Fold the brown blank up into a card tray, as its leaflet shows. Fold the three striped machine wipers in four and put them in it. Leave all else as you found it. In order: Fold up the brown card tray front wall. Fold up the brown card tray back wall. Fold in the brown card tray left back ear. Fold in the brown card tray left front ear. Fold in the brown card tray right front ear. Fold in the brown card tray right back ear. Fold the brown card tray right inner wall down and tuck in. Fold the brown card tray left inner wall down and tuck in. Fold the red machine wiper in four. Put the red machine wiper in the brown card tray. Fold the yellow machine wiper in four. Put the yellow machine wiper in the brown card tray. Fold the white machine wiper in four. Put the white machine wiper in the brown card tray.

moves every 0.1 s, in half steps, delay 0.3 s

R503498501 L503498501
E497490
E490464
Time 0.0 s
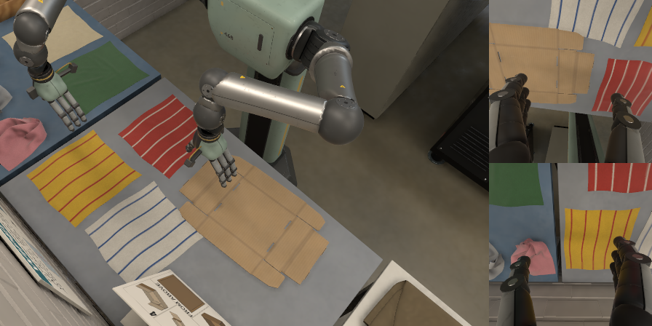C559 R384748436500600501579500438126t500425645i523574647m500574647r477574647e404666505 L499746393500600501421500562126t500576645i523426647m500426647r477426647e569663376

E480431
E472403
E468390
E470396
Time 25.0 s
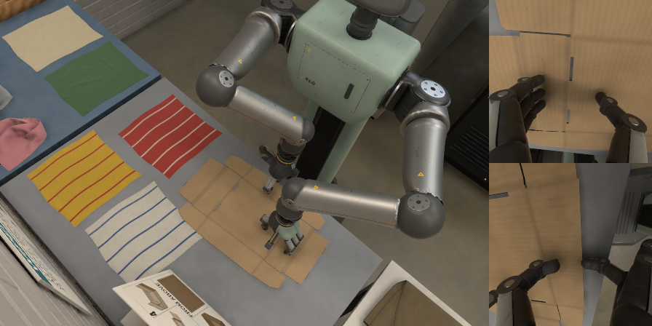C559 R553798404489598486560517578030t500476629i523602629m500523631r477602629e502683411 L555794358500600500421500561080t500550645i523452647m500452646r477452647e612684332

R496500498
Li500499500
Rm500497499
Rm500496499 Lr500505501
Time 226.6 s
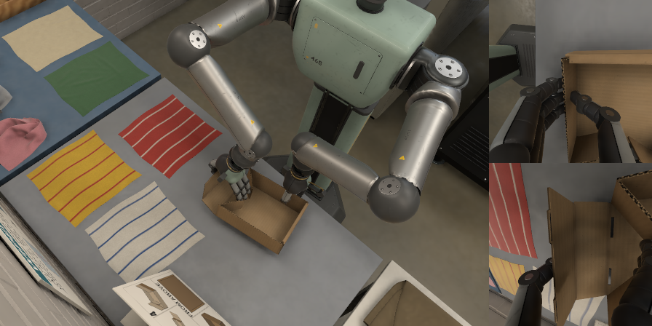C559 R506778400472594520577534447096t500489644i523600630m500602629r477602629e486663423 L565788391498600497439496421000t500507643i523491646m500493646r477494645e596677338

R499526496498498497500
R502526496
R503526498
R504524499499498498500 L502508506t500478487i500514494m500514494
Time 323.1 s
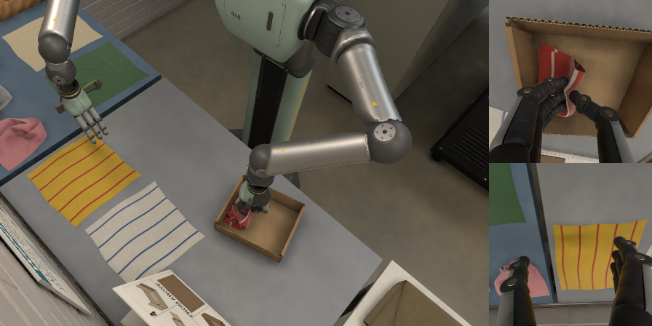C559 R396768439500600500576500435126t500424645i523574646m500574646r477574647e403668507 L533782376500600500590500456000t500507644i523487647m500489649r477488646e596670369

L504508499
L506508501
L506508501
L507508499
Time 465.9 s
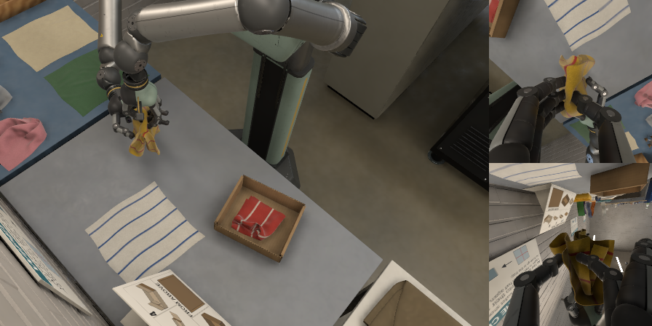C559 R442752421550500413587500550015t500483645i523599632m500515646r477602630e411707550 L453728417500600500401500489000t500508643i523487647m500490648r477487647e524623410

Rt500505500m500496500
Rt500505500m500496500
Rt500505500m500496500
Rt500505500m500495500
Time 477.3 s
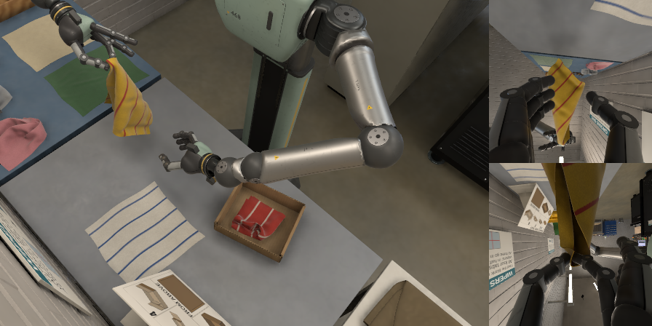C559 R430695435569537438566500575000t500492646i523578645m500508647r477587641e405675555 L472743402431547555438500421050t500534645i523467647m500467647r477467647e593674368

hold
hold
hold
hold
hold
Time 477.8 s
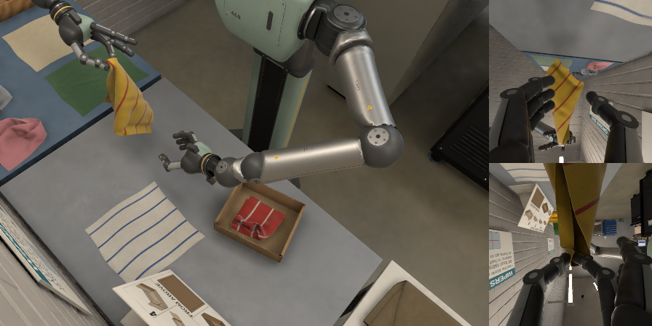C559 R429695435569537438566500575000t500492646i523578645m500508647r477587641e405675555 L472743402431547555438500421050t500534645i523467647m500467647r477467647e593674368

hold
hold
hold
hold
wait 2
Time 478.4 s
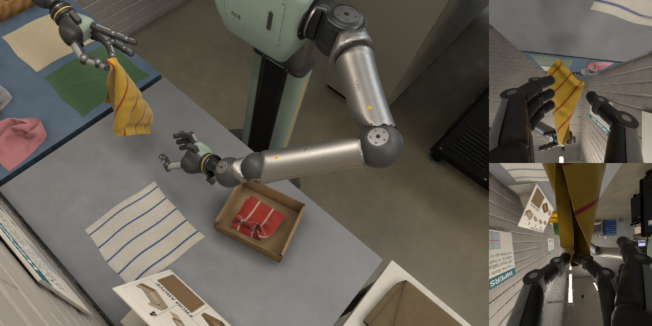C559 R429695435569537438566500575000t500492646i523578645m500508647r477587641e405675555 L472743402431547555438500421050t500534645i523467647m500467647r477467647e593674368

hold
hold
hold
hold
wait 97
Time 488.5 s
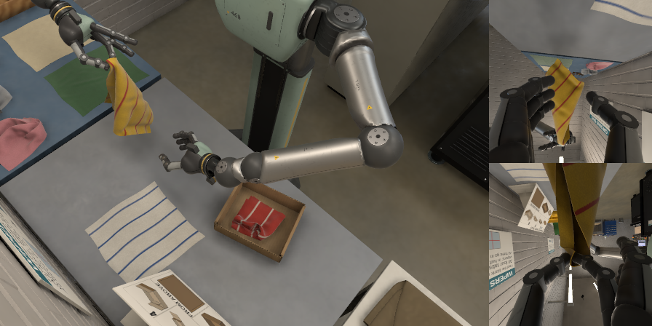C559 R429695435569537438566500575000t500492646i523578645m500508647r477587641e405675555 L472743402431547555438500421050t500534645i523467647m500467647r477467647e593674368

hold
hold
hold
hold
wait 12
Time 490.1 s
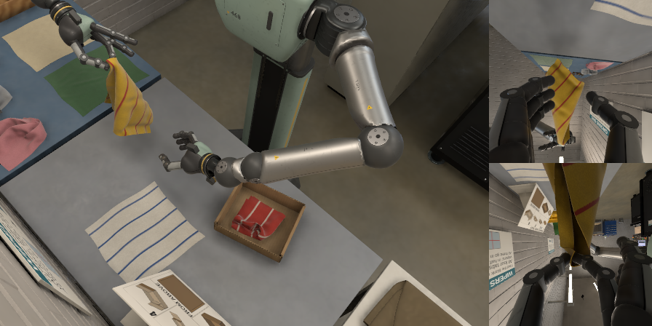C559 R429695435569537438566500575000t500492646i523578645m500508647r477587641e405675555 L472743402431547555438500421050t500534645i523467647m500467647r477467647e593674368

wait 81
R503498500505500503500
R503500500509500508500
R503500500510500513500
R503502500511500514500
R504502502515500516500
R506502501516500518500
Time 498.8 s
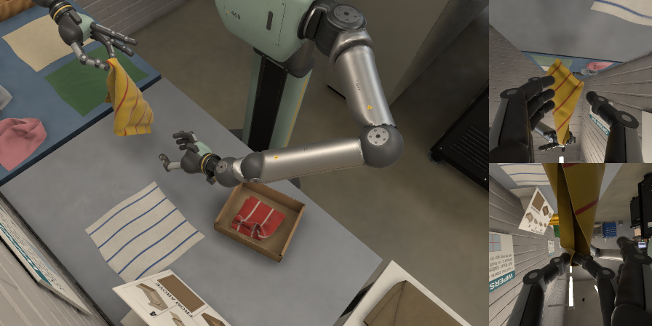C559 R429695435568541440566500575000t500492646i523578645m500508647r477587641e405675554 L472743402431547555438500421050t500534645i523467647m500467647r477467647e593674368

R504502499518500519500
R504504499519500521500
R504504499520500522500
R504504499521500524500
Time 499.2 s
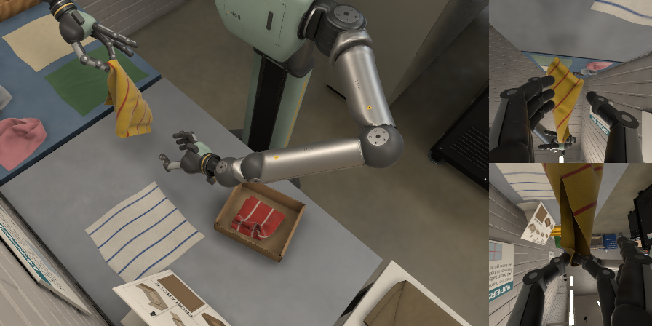C559 R429696435563554444566500575000t500492646i523578645m500508647r477587641e403672549 L472743402431547555438500421050t500534645i523467647m500467647r477467647e593674368

R506504498521500524500e494460451
R507504499521500524500
R506504501521500524500e501450453
R504504499521500524500e504446453
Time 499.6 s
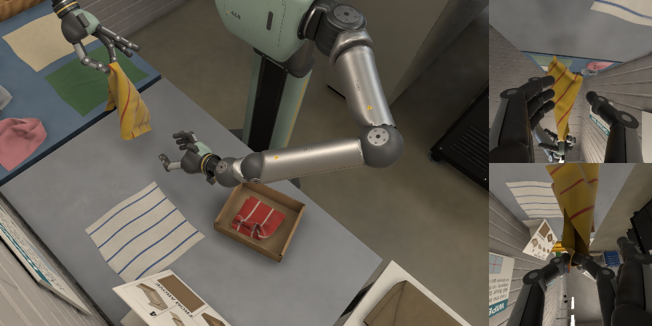C559 R429698435553571453566499575000t500492646i523578645m500508647r477587641e402667540 L472743402431547555438500421050t500534645i523467647m500467647r477467647e593674368

R504504499521500524500e509444450
R506506501521500524500e512444450
R504504499520500522500e517438454
R504504499519500521500e521436455
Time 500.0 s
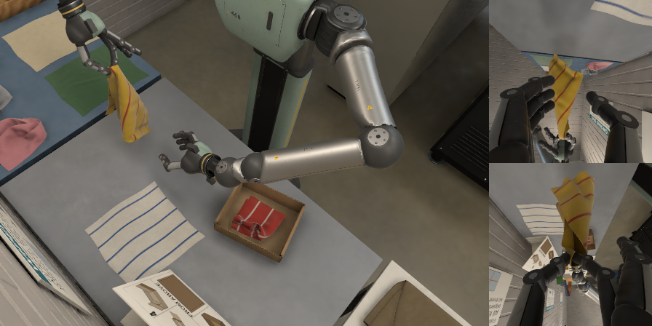C559 R430699435539585466566500575000t500492646i523578645m500508647r477587641e402657531 L472743402431547555438500421050t500534645i523467647m500467647r477467647e593674368

R506506501519500521500e523442459
R506506501516500520500e525446457
R503504500515500519500e526452462
R503502500512500516500e526456465
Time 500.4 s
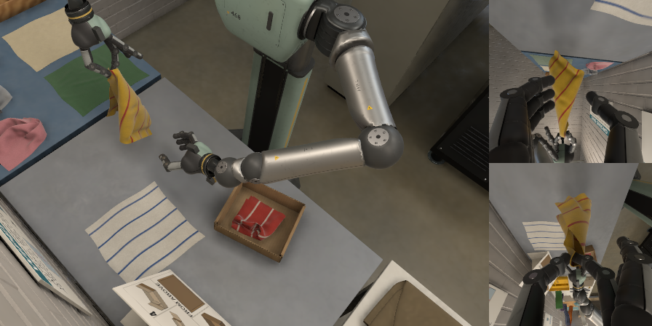C559 R430701435524595479567499575000t500492646i523578645m500508647r477587641e406644522 L472743402431547555438500421050t500534645i523467647m500467647r477467647e593674368

R503502500511500511500
R503502500510500510500e519472472
hold
R502498503
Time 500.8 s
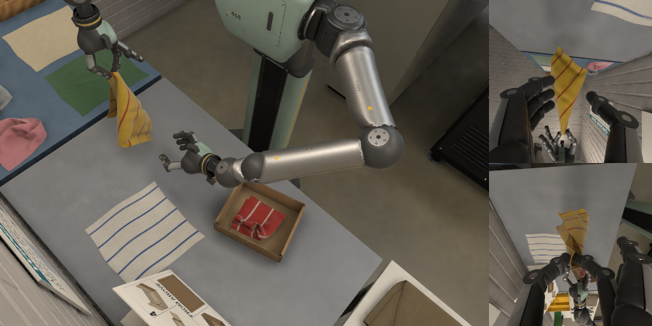C559 R430702434511599490567500575000t500492646i523578645m500508647r477587641e411633514 L472743402431547555438500421050t500534645i523467647m500467647r477467647e593674368

hold
hold
hold
hold
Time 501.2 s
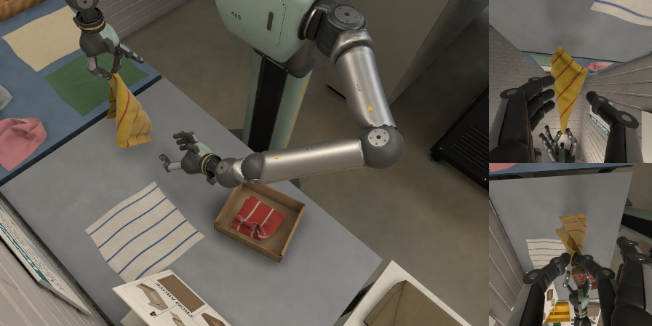C559 R430703434507600495567499575000t500492646i523578645m500508647r477587641e414629511 L473743402431547555438500421050t500534645i523467647m500467647r477467647e593674368

R501498502
hold
hold
hold
hold
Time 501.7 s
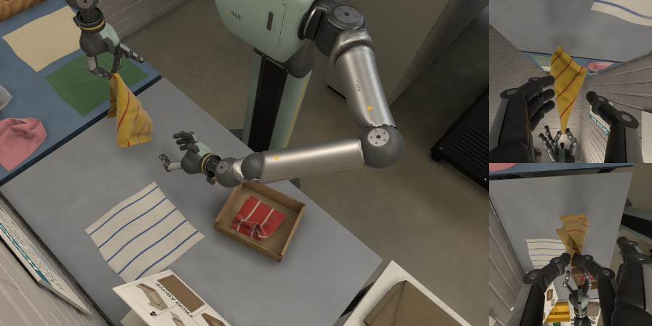C559 R430703434507600495567499575000t500492646i523578645m500508647r477587641e413629511 L473743402431547555438500421050t500534645i523467647m500467647r477467647e593674368

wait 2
Lt500501500i500498500m500499500r500498500
Lt500510503i500484502m500490503r500484502
Lt500524504i500458498m500476503r500458498
Lt500534501i500443489m500466501r500443489
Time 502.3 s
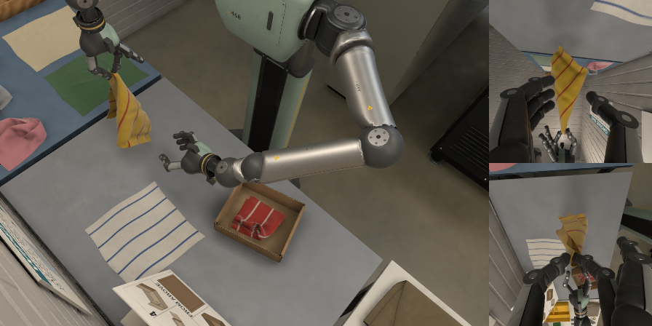C559 R430703434507600495567499575000t500492646i523578645m500508647r477587641e413629511 L472743402431547555438500421050t500534645i523467647m500467647r477467647e593674368

Lt500531498i500447481m500468497r500447481
Lt500521497r500472487
Lt500512497i500485489r500488492
Lt500507498m500497499r500493495
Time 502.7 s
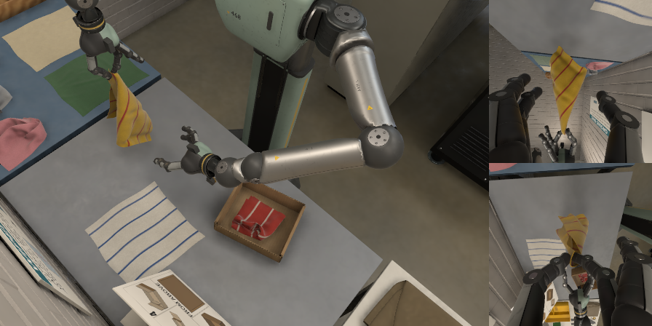C559 R430703434507600495567499575000t500492646i523578645m500508647r477587641e413629511 L472743402431547555438500421100t500558649i523421644m500440650r477421644e593674368

hold
hold
hold
R501498502498496501500 L500500503501498502500t500498500m500503500
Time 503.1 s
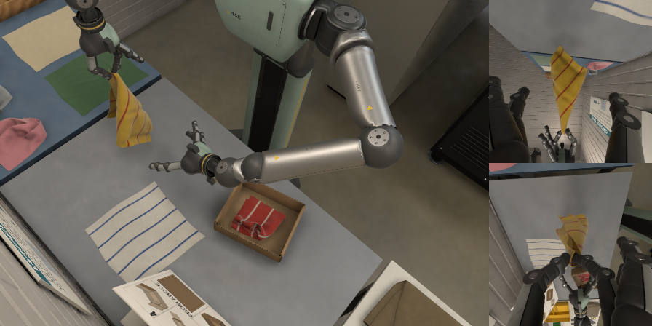C559 R430703434507600495567499575000t500492646i523578645m500508647r477587641e413629511 L472743402431547555438500421126t500574646i523398630m500426647r477400631e593674368

R501498502498490501500e509488498 L497500505502498503500t500494500m500506500
R502498503501486502500 L497502505502500503500t500491500m500509500
R502496503501484502500e512482496 L497502505502500503500t500489500m500510500
R501496502498482501500e514478499 L494502505502500503500t500490500m500511500
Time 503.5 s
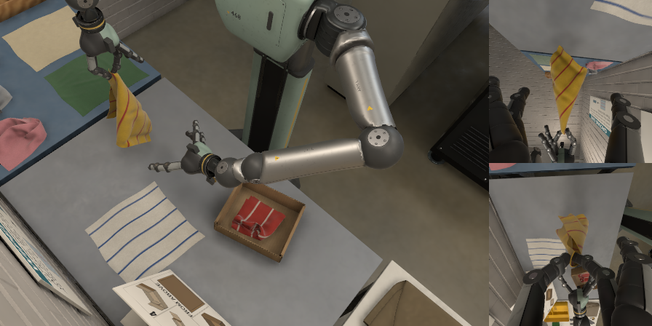C559 R430703434507600494565500576000t500492646i523578645m500508647r477587641e413629511 L472744402430546554439500421126t500574645i523398629m500428647r477398629e593674368

R501496502498480501500e517474499 L492502506502500503500t500492500m500511500
R501498504500478500500e520472497 L492504506504500505500t500494499m500511499
R501496504500476503500e520474497 L492504506502500506500t500494499m500511500
R501496502500474503500 L492504509502500506500t500494499m500511500
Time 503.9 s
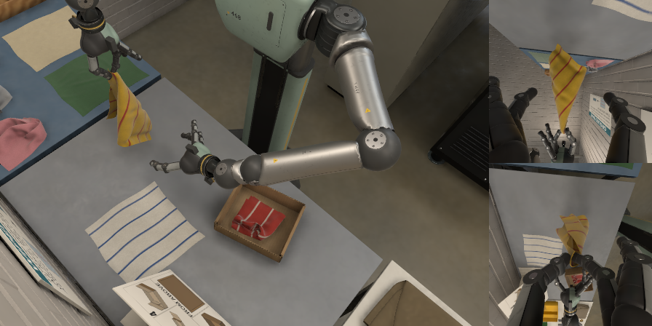C559 R430702434507600495555500584000t500492646i523578645m500508647r477587641e416625512 L471744402429544555439500421104t500563646i523398629m500441647r477398629e593676368

R501496502498474501500 L492504509504500505500t500493499m500512500
R501496502498472501500 L491504507505500506500t500492500m500512500
R502496503500470503500 L489504509505500506500t500491500m500512500
R502494503501470502500 L489504509505500506500t500491500m500512500
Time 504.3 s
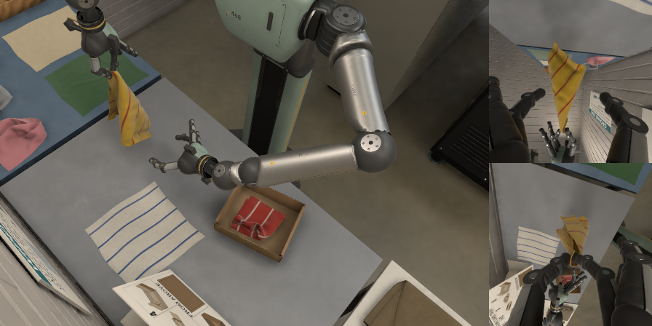C559 R430702434506600497538501592000t500492646i523578645m500508647r477587641e420620512 L469745404427540556439500421085t500556645i523398629m500454647r477398629e591679368

R501494502501470502500e511488491 L489506509505500506500t500491500m500512500
R501496502498470501500 L491504507505500506500t500491500m500505500
R501496502498468501500 L492504509505500506500t500491500m500505500
R501496504500468503500 L490504510505500506500t500490500m500503500
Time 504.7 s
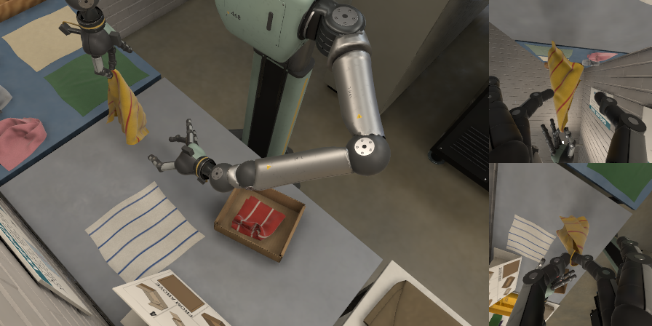C559 R430701435506600498517501599000t500492646i523578645m500508647r477587641e421619511 L466746405426534558438500421062t500547645i523398629m500468647r477398629e589682368

R502494503500468503500 L487506510505498506500t500489500
R501496502500468503500 L486506508505498506500t500488500
R501496502500468503500 L489506509505500506500t500497499i500500501m500507498r500501500
R501496502500468503500 L489504509503500508500t500499500i500499500m500501500r500500499
